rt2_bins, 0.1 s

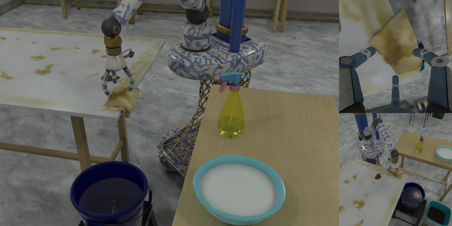R 564 149 906, 0 0 -100, 23 97 0, 92, tips 0 -57 146, 44 26 147, -47 27 147. Camera 1055 1339 1608, -44 -71 -55, -85 53 -1

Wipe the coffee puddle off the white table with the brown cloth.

0 128 128 125 128 128 128 121 128 131 128 126 127 128 131 126 128
